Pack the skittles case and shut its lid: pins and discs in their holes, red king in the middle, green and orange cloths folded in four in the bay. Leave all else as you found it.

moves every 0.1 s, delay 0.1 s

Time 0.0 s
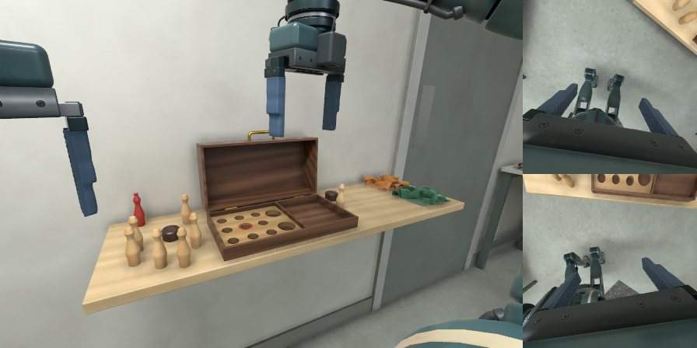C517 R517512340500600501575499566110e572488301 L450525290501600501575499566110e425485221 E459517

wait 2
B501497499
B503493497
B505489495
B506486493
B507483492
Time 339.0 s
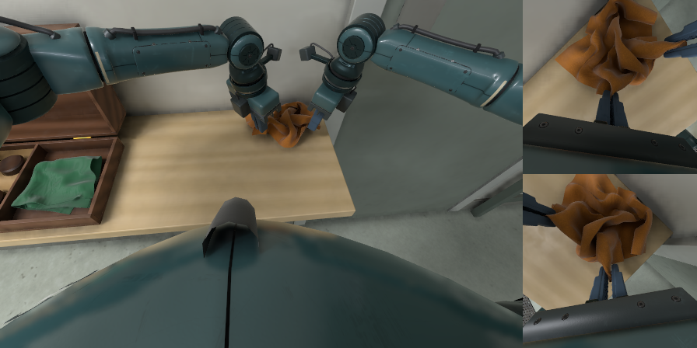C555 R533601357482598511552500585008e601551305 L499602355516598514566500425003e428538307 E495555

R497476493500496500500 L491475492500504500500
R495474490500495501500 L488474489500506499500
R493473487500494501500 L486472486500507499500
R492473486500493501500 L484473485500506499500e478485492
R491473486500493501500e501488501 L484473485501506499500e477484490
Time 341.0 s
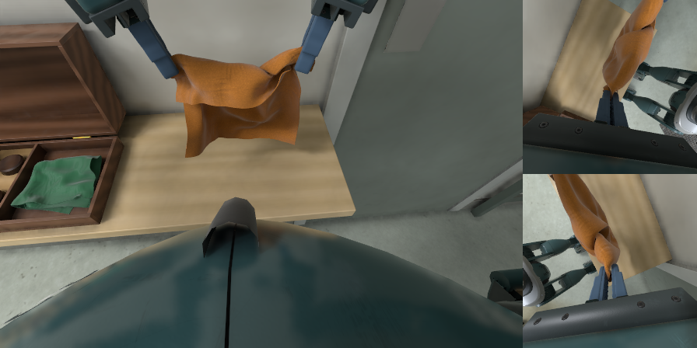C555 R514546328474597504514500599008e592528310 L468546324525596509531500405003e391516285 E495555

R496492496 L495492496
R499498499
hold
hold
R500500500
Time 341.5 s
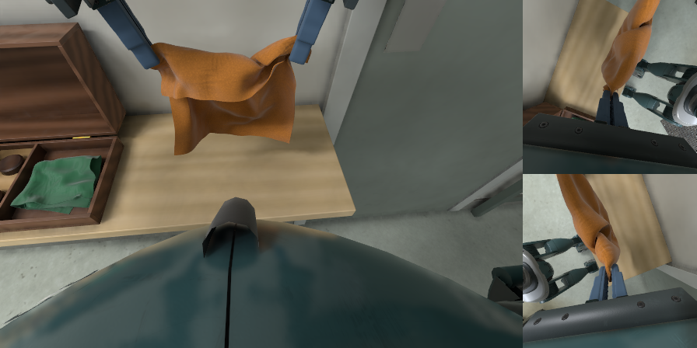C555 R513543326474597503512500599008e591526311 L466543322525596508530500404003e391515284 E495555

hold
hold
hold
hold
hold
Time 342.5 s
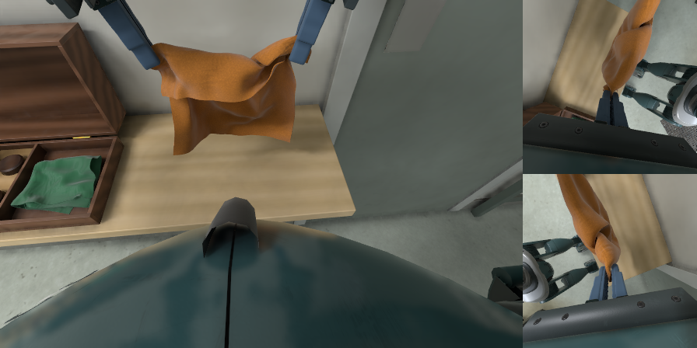C555 R513543326474597503512500599008e591526311 L466543322525596508530500404003e391515284 E495555

hold
hold
hold
hold
hold
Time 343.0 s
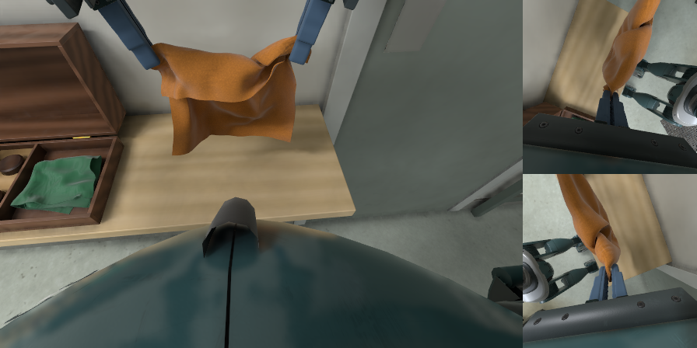C555 R513543326474597503512500599008e591526311 L466543322525596508530500404003e391515284 E495555

hold
hold
hold
hold
hold
hold
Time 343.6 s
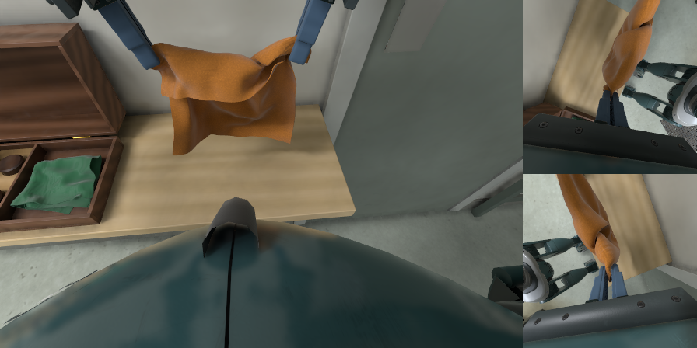C555 R513543326474597503512500599008e591526311 L466543322525596508530500404003e391515284 E495555

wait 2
R501504497 L500505497
R502508493e506501497 L500512494
R502513489 L499520492
R503516486 L499524490
R503518485 L499527489e491509494
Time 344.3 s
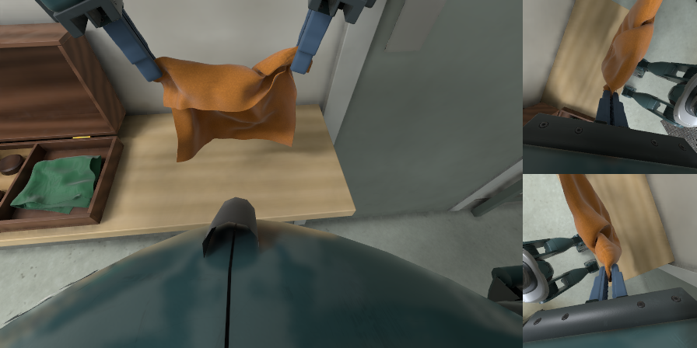C555 R513547323474597503512500599008e594528310 L466549319525596508530500404003e388519282 E495555

R504518485 L499527489e492509494
R504518485 L499527489e492510494
R504519485 L499527489
R503519485 L499527490
R503518485 L499527490
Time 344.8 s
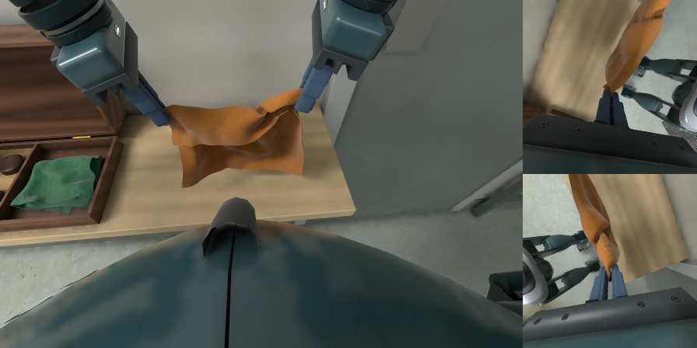C555 R515557315474597503512500599008e599533307 L465564314525596508530500405003e384524279 E495555

R503518488 L498525491
R502517492 L499522493
R501517494 L499519495
R501516497 L499516497
R500516499 L499515499
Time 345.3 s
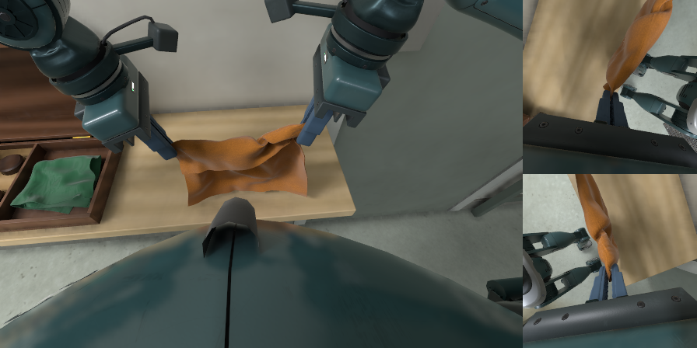C555 R516566310474597503512500599008e601538306 L465576310525596508530500405003e382530278 E495555

R500515501 L500514500
R500515503 L499513502
R500514506 L499512504
R499514509 L499512507
R498514512500500501500 L499511509e501503502
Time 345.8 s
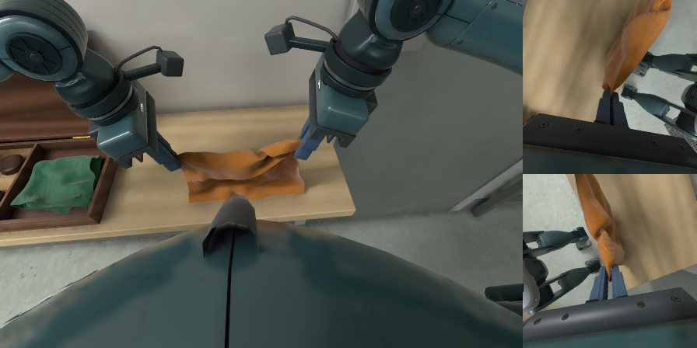C555 R516574312474597503512500599008e602542305 L464583311525596508530500405003e382533278 E495555

R498513513 L499510510e501500502
R499513513 L500510510
R499512513 L500510510
R499513514 L499510510
R499513514 L499510511
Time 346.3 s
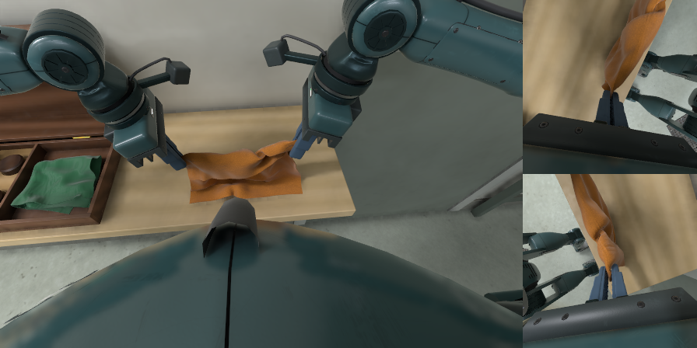C555 R516581318474596503512500599008e602546305 L464588316525596508530500404003e383535280 E495555

R498512513 L499510511
R498512513 L499510511
R499513514 L499510510
R499513514 L499509511
R499512514 L499509511
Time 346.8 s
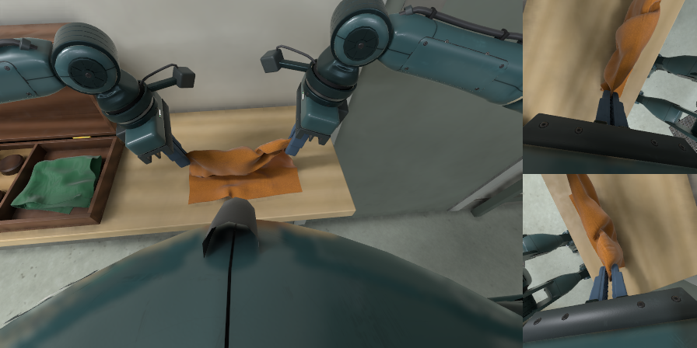C555 R515588326474596503512500599008e600549305 L463594322525596508530500404003e385537282 E495555

R498511514 L499509512
R498510515 L499509512
R498510516 L499508512
R499510516 L499507512
R499510516e495500503 L499507512
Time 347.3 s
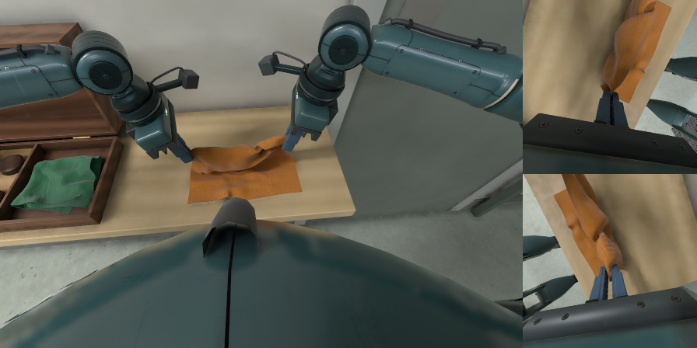C555 R514594334474596503512500599008e597552306 L463598328525597508530500404003e387540284 E495555

R498510516 L499507512
R498509516 L499507512
R499510515 L499508513
R499509516 L499508513
R498509516 L499507512
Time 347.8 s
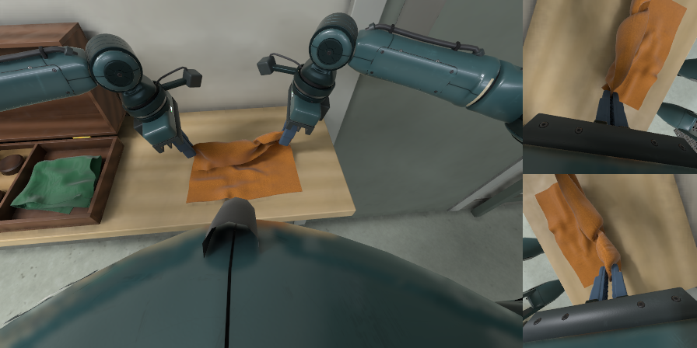C555 R513599342474596503512500599008e594553308 L462602335525597508530500405003e389542287 E495555

R498509516 L499507513
R498510516 L499507513
R499510516 L499507512
R499510516 L499507512
R498509516 L499507513e506502505
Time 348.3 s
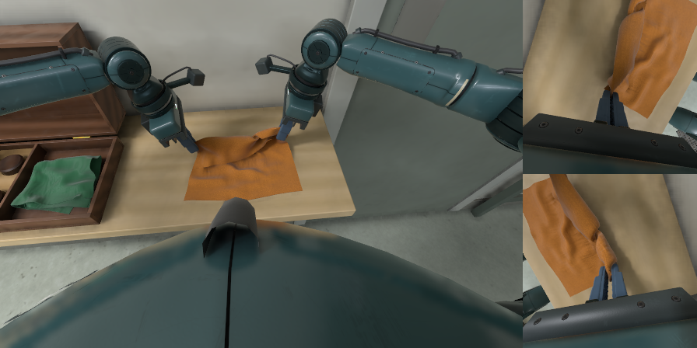C555 R513604351474596503512500599008e590555310 L461606341525597508530500405003e392544289 E495555

R498509515 L499507512e506501505
R499508512 L500506510e505501504
R499506509 L500504507e504502503
R499502505 L500502504e501500501
R500500502
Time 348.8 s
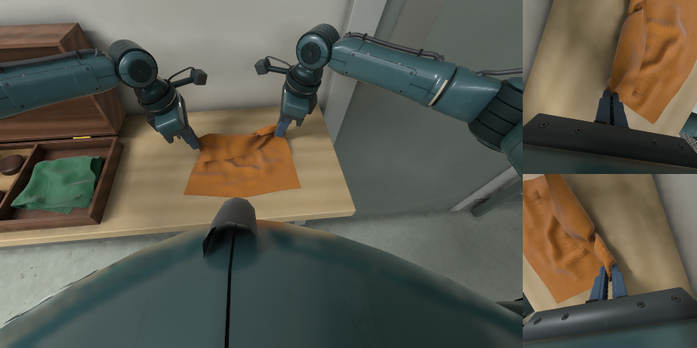C555 R512608357474596503512500599008e586556311 L461609346525597508530500405003e395545291 E495555

hold
hold
R500500500500500500522 L500500500500500500527
hold
hold
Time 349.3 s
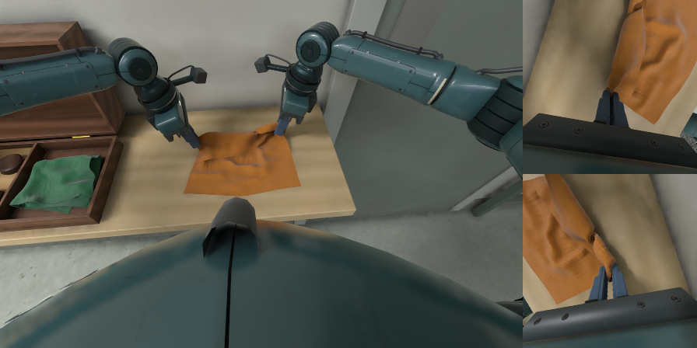C555 R512607357474596503512500599020e586556311 L461609346525597508530500405012e395544291 E495555

hold
hold
hold
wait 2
R501496500500501500500 L498496500500498500500
R503491500500504500500 L497491499500496500500
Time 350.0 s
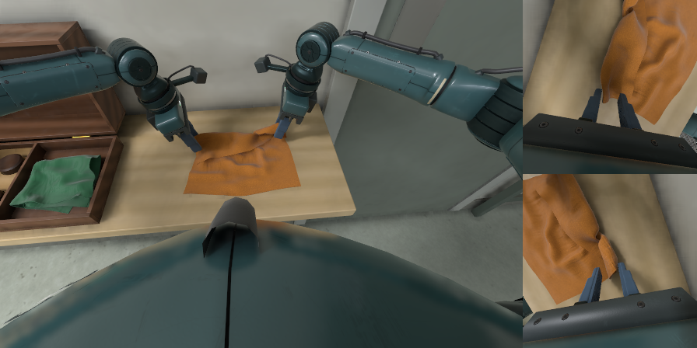C555 R512607357474596503512500599030e586556311 L461608346525597508531500405030e394544291 E495555

R505485500500507500500 L495485499500494500500
R506484499500509500500 L495483498500492500500
R505486496500511500500 L496486496500489500500
R504490492500513499500e509492497 L498491494500487500500
R503495488500515499500 L500496491500485500500
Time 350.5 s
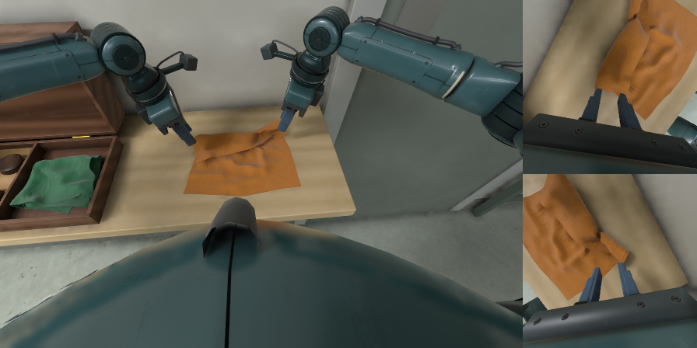C555 R514600356475596508530500595030e590553310 L459601345523596512546500411030e391540288 E495555

R502500485500516500500 L501499489500483500500
R500504483500517500500 L502502487500483500500
R500504483500517500500 L503503487500483500500
R500503482500517500500 L503504487500483500500
R501503482500518500500 L503504487500482500500
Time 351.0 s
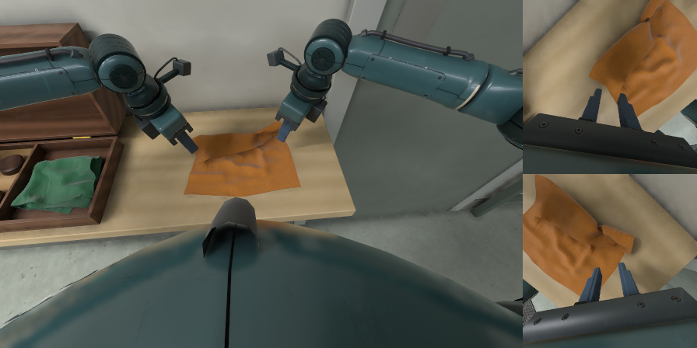C555 R515602347478596515557500582030e594554308 L460602338518596519571501430030e389540286 E495555

R501504482500518500500 L504504486500482500500
R501504482500517500500 L504504486500483500500
R501504482500517500500 L503504486500483500500
R501504482500518500500 L503503486500482500500e502499502
R501504482499518500500 L503503486500482500500e501498502
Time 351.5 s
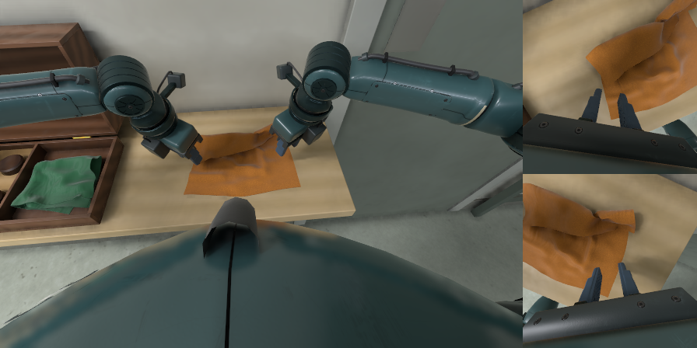C555 R515603338484596522580500560030e596556306 L462604331511596524590501456030e389541286 E495555

R501503481499517500500e498503500 L503503487500483500500
R501503481500517500500e496501501 L503504486500483500500
R501504481500517500500 L503504485500482500500
R501504482500518500500 L503504486500482500500
R501503483500517500500 L503503487500483500500
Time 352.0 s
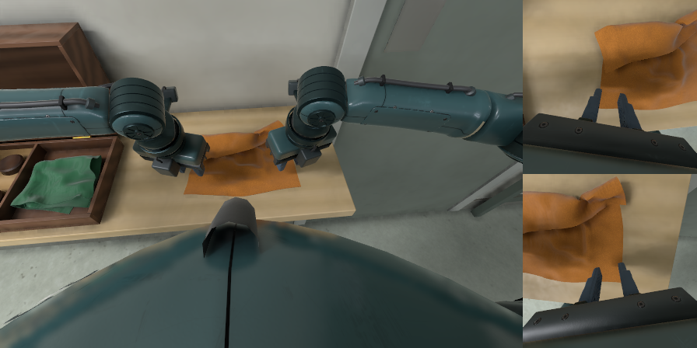C555 R516605328492596525595500531030e595559306 L464606324503596527599501486030e391542288 E495555

R500503485500514500500 L502502489500486499500
R500502489500510500500 L501502492500490499500
R500501494 L501501495499495500500
hold
hold
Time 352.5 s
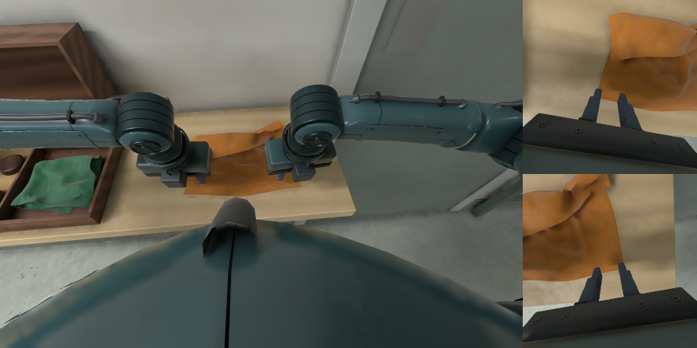C555 R516606323495596526599500517030e593561307 L464607320499596526600500502030e393544289 E495555

hold
R500503500 L500503500
R500505501 L500506500
R500508501 L501508499
R500510501500501500500 L501510499
R500511500 L501511498
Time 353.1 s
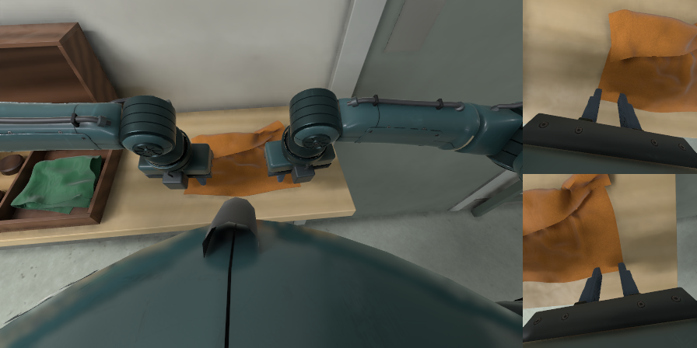C555 R516609323495596526599500517030e593562306 L465609320499596526600500502030e393546290 E495555

R500511500 L501511499
R500509500 L501509499
R500507501 L500507499
hold
L500501500
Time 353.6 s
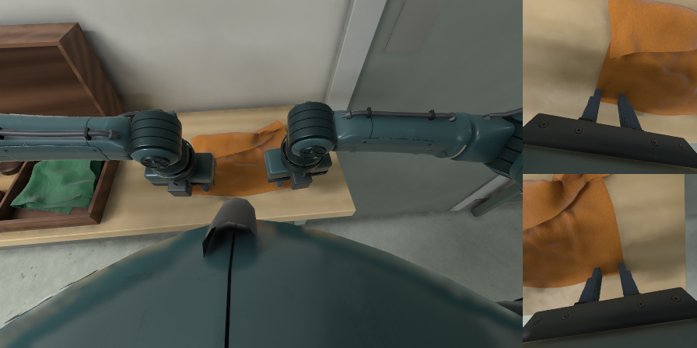C555 R516613323496596526599500516030e593564305 L465614319499596526600500502030e394548290 E495555

hold
hold
R500500500
R500501500 L500501500
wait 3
R500501500 L500501500
hold
R500501500
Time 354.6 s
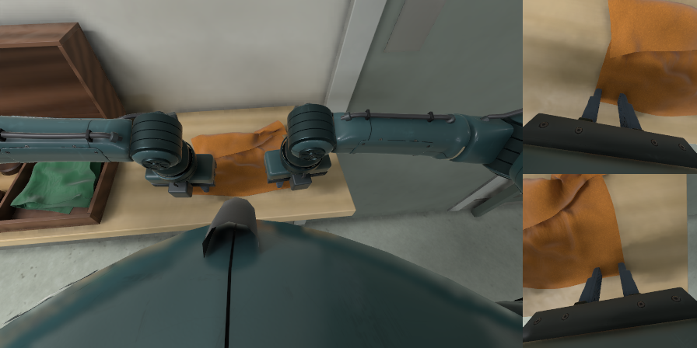C555 R516614324496596526599500516030e593564305 L465615319499596526600500502030e394548290 E495555

hold
hold
R500502500
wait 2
R500502500500500500490 L500501500500500500490
R500502500500500500490 L500501500500500500490
L500501500500500500490
R501502500
hold
